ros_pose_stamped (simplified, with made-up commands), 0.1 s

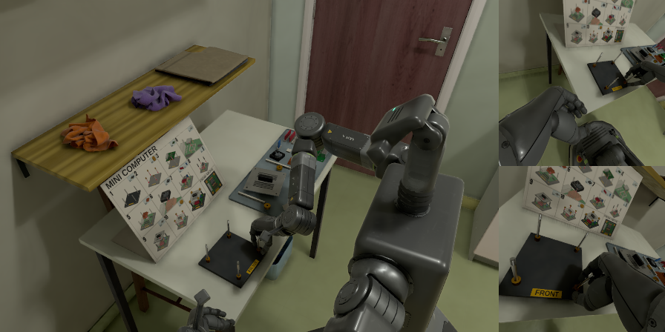R 388 -27 38, 10 13 -99, 92 -39 4, 12, tips 14 27 125, 15 64 125, 6 44 74, -10 40 66, -22 39 60. L 332 255 95, -42 -66 -62, -90 23 37, 20, tips 15 -29 124, 21 -64 125, 4 -64 125, -12 -65 122, -27 -67 109. Base. Camera 43 653 990, 37 -67 -64, -87 -49 0
right_pose: {position: {x: 0.3876, y: -0.0271, z: 0.0376}, orientation: {x: -0.830, y: -0.551, z: -0.077, w: 0.025}}
right_gripper: {position: 0.0123}
right_thumb: {thumb_x: 0.0144, thumb_y: 0.0265, thumb_z: 0.1248}
right_index: {index_x: 0.0154, index_y: 0.0641, index_z: 0.1253}
right_middle: {middle_x: 0.0061, middle_y: 0.0435, middle_z: 0.0739}
right_ring: {ring_x: -0.0096, ring_y: 0.0401, ring_z: 0.0658}
right_little: {little_x: -0.0217, little_y: 0.0389, little_z: 0.0599}
left_pose: {position: {x: 0.3323, y: 0.2555, z: 0.0951}, orientation: {x: 0.613, y: -0.661, z: 0.107, w: 0.420}}
left_gripper: {position: 0.0196}
left_thumb: {thumb_x: 0.0153, thumb_y: -0.0293, thumb_z: 0.1243}
left_index: {index_x: 0.0209, index_y: -0.0640, index_z: 0.1251}
left_middle: {middle_x: 0.0041, middle_y: -0.0639, middle_z: 0.1255}
left_ring: {ring_x: -0.0124, ring_y: -0.0648, ring_z: 0.1217}
left_little: {little_x: -0.0274, little_y: -0.0669, little_z: 0.1091}
base: {forward: 0.0000, left: 0.0000, turn_left: 0.000}

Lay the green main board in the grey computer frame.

right_pose: {position: {x: 0.3883, y: -0.0275, z: 0.0703}, orientation: {x: -0.830, y: -0.551, z: -0.078, w: 0.025}}
right_gripper: {position: 0.0094}
right_thumb: {thumb_x: 0.0155, thumb_y: 0.0295, thumb_z: 0.1248}
right_index: {index_x: 0.0154, index_y: 0.0646, index_z: 0.1252}
right_middle: {middle_x: 0.0061, middle_y: 0.0433, middle_z: 0.0740}
right_ring: {ring_x: -0.0096, ring_y: 0.0402, ring_z: 0.0656}
right_little: {little_x: -0.0215, little_y: 0.0390, little_z: 0.0600}
left_pose: {position: {x: 0.3322, y: 0.2554, z: 0.0952}, orientation: {x: 0.613, y: -0.661, z: 0.107, w: 0.420}}
left_gripper: {position: 0.0195}
left_thumb: {thumb_x: 0.0153, thumb_y: -0.0295, thumb_z: 0.1243}
left_index: {index_x: 0.0209, index_y: -0.0637, index_z: 0.1256}
left_middle: {middle_x: 0.0041, middle_y: -0.0638, middle_z: 0.1255}
left_ring: {ring_x: -0.0124, ring_y: -0.0653, ring_z: 0.1217}
left_little: {little_x: -0.0273, little_y: -0.0667, little_z: 0.1090}
base: {forward: 0.0001, left: -0.0001, turn_left: 0.000}
